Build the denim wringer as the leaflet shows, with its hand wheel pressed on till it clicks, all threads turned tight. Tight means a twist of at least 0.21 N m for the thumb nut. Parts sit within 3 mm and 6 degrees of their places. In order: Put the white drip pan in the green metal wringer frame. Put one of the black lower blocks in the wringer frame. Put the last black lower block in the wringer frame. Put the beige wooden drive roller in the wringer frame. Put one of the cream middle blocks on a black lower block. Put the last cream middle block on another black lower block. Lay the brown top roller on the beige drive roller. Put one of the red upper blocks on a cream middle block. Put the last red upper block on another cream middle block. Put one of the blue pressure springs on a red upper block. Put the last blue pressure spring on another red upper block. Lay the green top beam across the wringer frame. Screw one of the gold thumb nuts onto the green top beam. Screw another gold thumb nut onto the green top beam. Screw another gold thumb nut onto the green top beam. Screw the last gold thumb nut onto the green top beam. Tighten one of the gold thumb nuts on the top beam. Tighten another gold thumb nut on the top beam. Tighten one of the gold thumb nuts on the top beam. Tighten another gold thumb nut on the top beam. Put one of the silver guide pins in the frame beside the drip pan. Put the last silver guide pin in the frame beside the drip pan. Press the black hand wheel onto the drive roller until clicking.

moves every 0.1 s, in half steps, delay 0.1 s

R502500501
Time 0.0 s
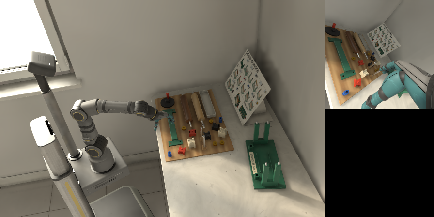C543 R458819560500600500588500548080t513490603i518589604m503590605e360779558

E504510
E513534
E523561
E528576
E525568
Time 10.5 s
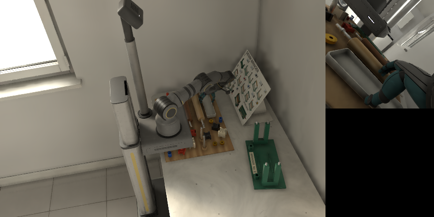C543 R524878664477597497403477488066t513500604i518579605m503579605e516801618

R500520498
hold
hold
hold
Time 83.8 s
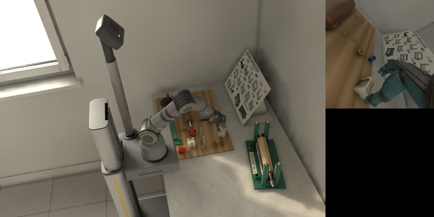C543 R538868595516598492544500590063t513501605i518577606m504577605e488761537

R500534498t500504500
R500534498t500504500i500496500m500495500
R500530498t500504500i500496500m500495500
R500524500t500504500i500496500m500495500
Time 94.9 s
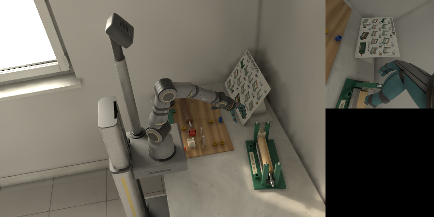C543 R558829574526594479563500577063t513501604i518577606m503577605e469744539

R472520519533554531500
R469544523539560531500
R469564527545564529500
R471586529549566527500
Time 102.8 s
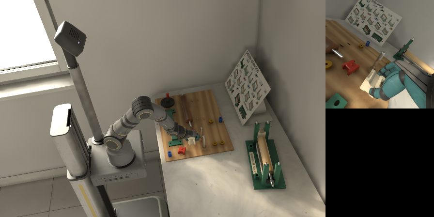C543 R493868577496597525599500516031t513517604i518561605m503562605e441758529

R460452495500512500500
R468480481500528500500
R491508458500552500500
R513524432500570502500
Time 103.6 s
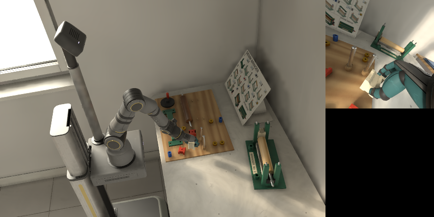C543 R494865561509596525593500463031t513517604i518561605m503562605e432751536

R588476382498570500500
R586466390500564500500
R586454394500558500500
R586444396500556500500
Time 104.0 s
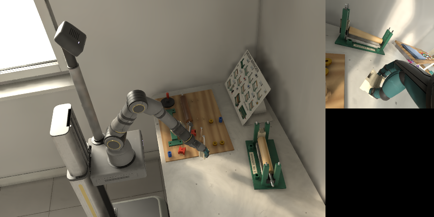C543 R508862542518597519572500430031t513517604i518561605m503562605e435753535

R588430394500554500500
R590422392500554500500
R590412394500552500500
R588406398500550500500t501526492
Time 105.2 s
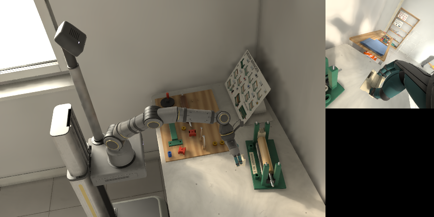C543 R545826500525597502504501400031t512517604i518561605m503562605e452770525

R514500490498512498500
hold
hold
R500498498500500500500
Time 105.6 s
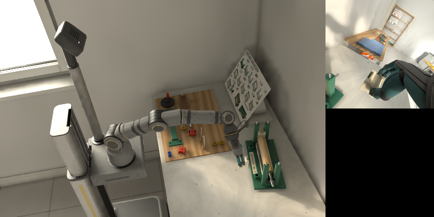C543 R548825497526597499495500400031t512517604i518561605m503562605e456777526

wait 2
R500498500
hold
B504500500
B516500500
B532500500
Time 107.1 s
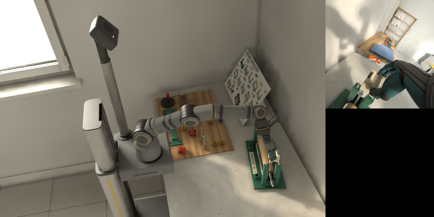C543 R585825502525597499495500400031t512517604i518561605m503562605e492778531

hold
hold
hold
hold
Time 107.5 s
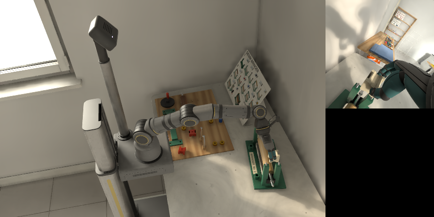C543 R585825501526597499495500400031t512517604i518561605m503562605e493778531

hold
R504504500500502506500
R506514500500502512500
R504532502500502512500
R502548502t503526491
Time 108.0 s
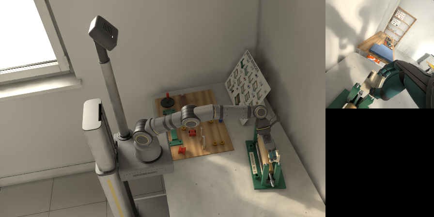C543 R585825501523597499495500400031t512517604i518561605m503562605e494781531

R500552500
R500550498
R500536498
R500524500
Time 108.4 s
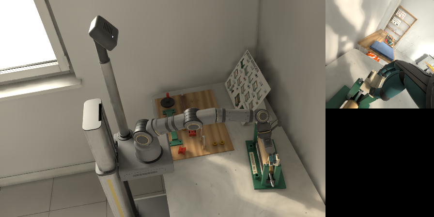C543 R585833502520598499494500400031t513517604i518561605m503562605e496785531

R500512500
R502508500
R500508500500500496500
R498508500500500492500
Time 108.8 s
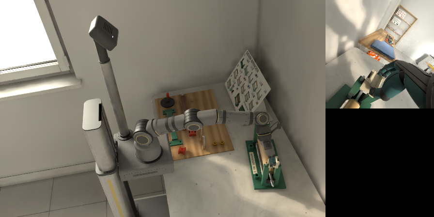C543 R585837502520598499494500400031t513517604i518561605m503562605e496786531

R496506500500500492500
hold
hold
hold
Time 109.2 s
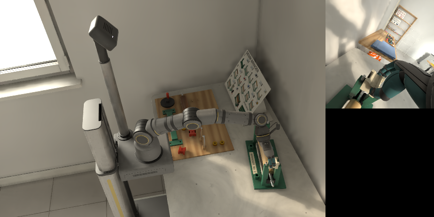C543 R585838502523597499494500400031t513517604i518561605m503562605e495783531

hold
R498510498500500496500t502522494i499485496m501492498
R496524498500502494500t502520495i499486497
R496538498500502494500t502518496i499488498m501493499
R498546498500500494500t501517496m500494499
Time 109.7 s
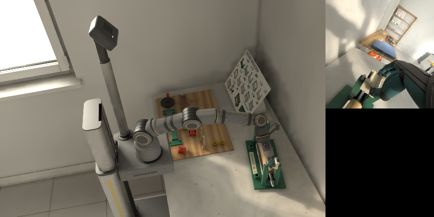C543 R585839502525597499494500400032t513517604i517561605m504562605e495782530

R498542498498500488500t501516497i500489498
R496536498498500476500i500490498
R494530500497500456500t502515497m500495499
R492528500497500440500i500491498
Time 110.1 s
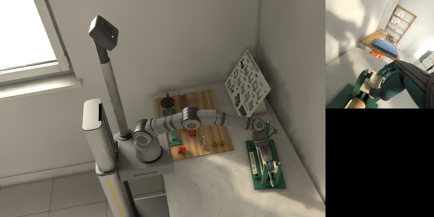C543 R585846501531595498494500400032t512516604i517561606m503561605e494780530

R490528500497500430500
R490530500499500432500t502515497
R490536500501500448500e499494552
R494540500503500464500m500496499
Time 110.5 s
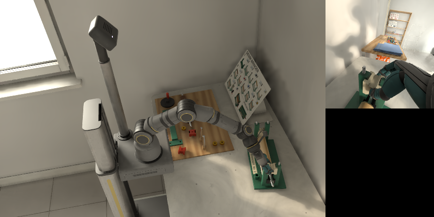C543 R584850501561579495494499400032t512516604i517561606m503561605e490772534

R498546500
R498550500
R500544500500500496500
R500536500
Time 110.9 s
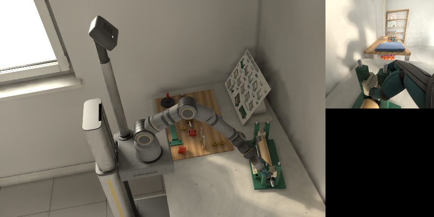C543 R584857502573569496494501400032t513516604i517561606m503561605e492775540

R500520500
hold
hold
hold
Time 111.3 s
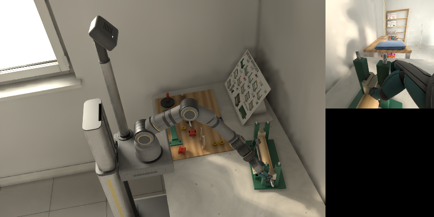C543 R584861502573568496494501400032t513516604i517561606m503561605e493777540

R498502498t501507499i500496499m500498500
Rt499500500i499500500m500499500
R496500498t500499500i500501500m500501500
R496498500t500499500i500502500m500502500
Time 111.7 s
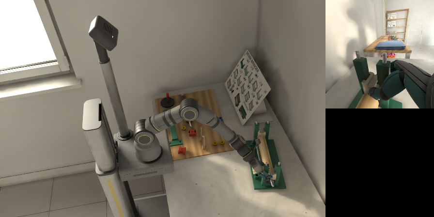C543 R584861502573568496494501400034t513515605i518561605m503562606e493778540

R490492500t500498500i500502500m500503500
R482484500t500498500i500503500m500503500
R468470501500500502500t500493500i500508500m500508500
R456460503t500488500i500513500m500512500
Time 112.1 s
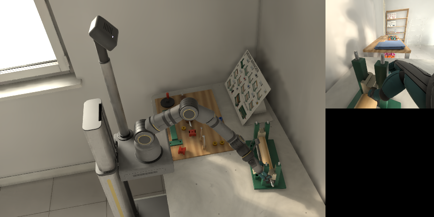C543 R583860502573568496494501400038t513513605i517564606m503565606e492776540

R438450509t500486500i500515500m500514500
R420446516500498502500
R401456542500488506500
R389472568500476512500
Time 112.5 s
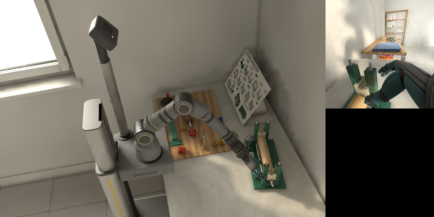C543 R574853503573568497494501400067t513500605i517579606m503579606e486767541

R386486596498462518500
R392492614498450524500
R400490624495444528500
R407486630493440528500
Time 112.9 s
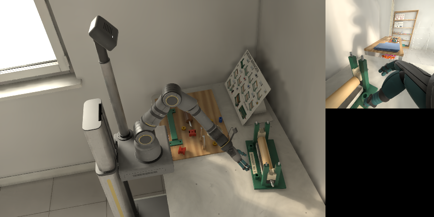C543 R556850516567574508511500401070t513498605i517581606m503580606e473754544

R411484634491440528500
R415482638489442526500
R419482640488444524500
R423484642488444522500
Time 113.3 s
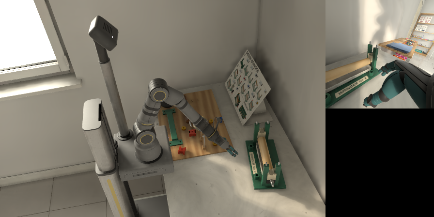C543 R541847538550583523542500409070t513498605i517581606m503580606e459747545

R425486645486446522500
R427490647486446520500
R427494647484448518500
R429498647484450516500
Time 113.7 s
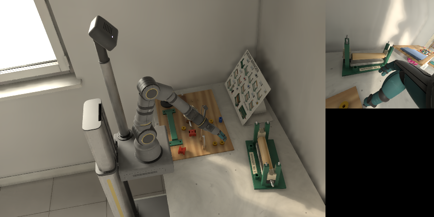C543 R528845561532590529567500426070t513498605i517581606m503580606e448744545

R431502649482452516500
R431508651482454514500
R433516651482454512500
R433520651482454510500
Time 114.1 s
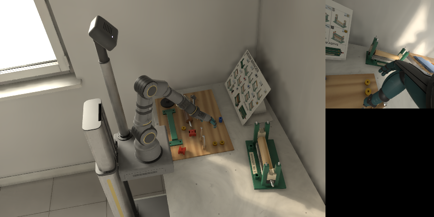C543 R517845585517595526584499446070t513498605i517581606m503580606e447744549

R435526649482456510500
R437532649484458508500
R439540647484458506500
R441546647484458506500
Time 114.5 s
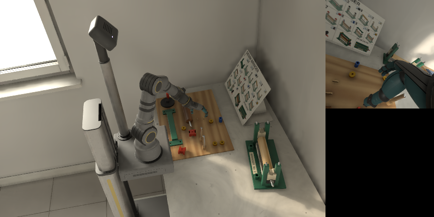C543 R507849606508598519594499466070t513498605i517581606m503580606e453747558

R443552647482458504500
R445558643482460504500
R449562635484462502500
R454564621486464500500
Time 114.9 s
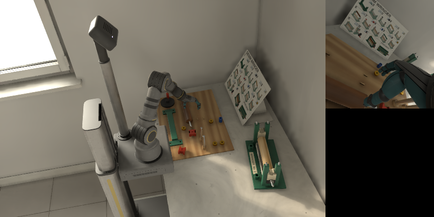C543 R496858633501600509600500491070t513498605i517581606m503580606e460757572

R464556597488470498500
R475546572492476498500
R487528542
R494514520498492500500
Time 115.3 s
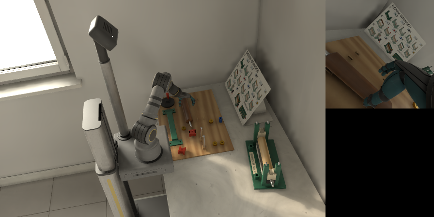C543 R490867650500600500600500509070t513498605i517581606m503580606e462769585

Re494504506
hold
hold
hold
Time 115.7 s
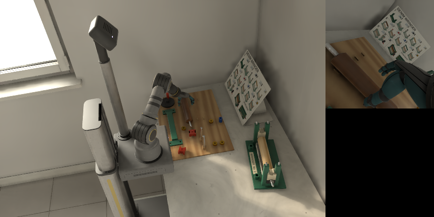C543 R489869653500600499599500512070t513498605i517581606m503580606e461771587

hold
hold
R504514498t500502500i500499500m500498500
R506530498502500500500t500504500i500496500m500496500
R506540500t500504500m500496500
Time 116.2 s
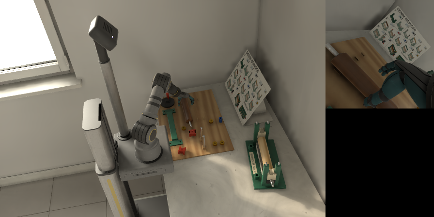C543 R489869653500600499599500512070t513498605i517581606m503580606e461771587

R506540500t499504500i500497500m500495500
R504534500t499504500i500497500m500495500
R504530500t500504500i500497500m500495500
R502528498t500504500i500497500m500495500
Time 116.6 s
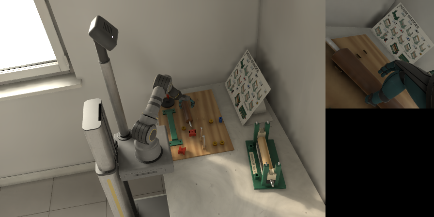C543 R490876653500600500599500512060t513503605i517576606m503574606e462775589

R500524498t500504500i500497500m500495500
R500516498t500504500i500497500m500495500
Rt500504500i500497500m500494500
Rt500504500i500497500m500494500
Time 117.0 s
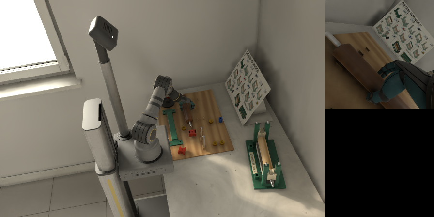C543 R490880653500600500599500512050t513507605i517572606m503568606e462778591

Rt500504500i500496500m500494500
Rt500504500m500494500
Rt500499500i500496500m500499500
Ri500495500m500500499
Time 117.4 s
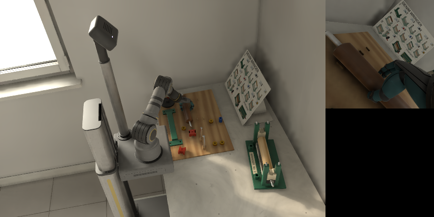C543 R490880653500600500599500512043t513510605i517568606m503563606e462778591

Ri500495500
Ri500494500
Ri500494500
Ri500493500
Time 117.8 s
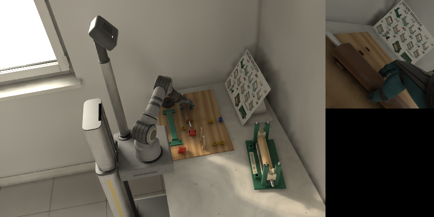C543 R490880653500600500599500512042t513509605i517563606m503563605e462778591

Rt500508500i500495499m500498500
Rt501522497i500488497m500494499
Rt503534491i500481493m500490497
Rt503535490i500479492m500490496
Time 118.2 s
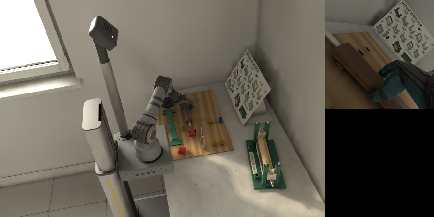C543 R490880653500600500599500512037t513511605i518560606m503561605e462778591

Rt503535489i499476491m500487496
hold
hold
hold
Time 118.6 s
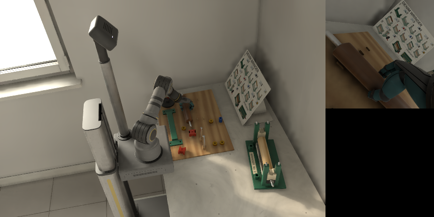C543 R490881653500600500599500512036t512512605i517560605m503561605e462778591

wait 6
R502494498
R500490498
R500476498
R502460498500500502500
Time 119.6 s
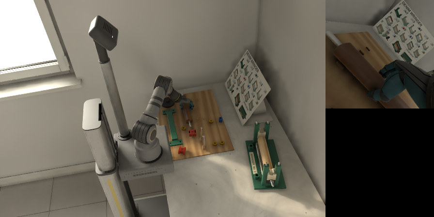C543 R490880653500600500599500512036t513512605i517560605m503561605e462778591

R522450490
R546446479
R583444464
R607440450
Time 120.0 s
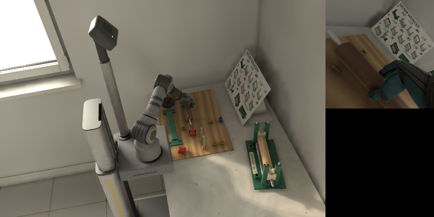C543 R492874652499600500599500512036t513512605i517560605m503561605e463774588

R625438436
R633434429
R632434421
R630434415
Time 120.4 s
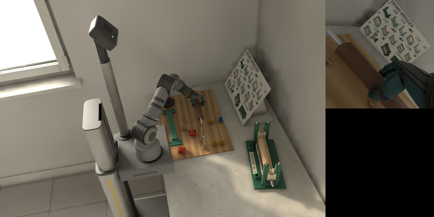C543 R510865643499600500599501512036t513512605i517560605m503561605e469768579

R624434406500502500500
R618434398
R610434390500504500500t502535489i500476492
R602434384500504500500e505468434
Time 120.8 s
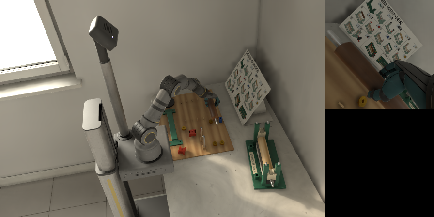C543 R531855629499600500599501512036t513512605i517560605m503561605e473763567

R593436376500506498500
R585436372500506498500
R579438366500508498500
R573438361500508500500
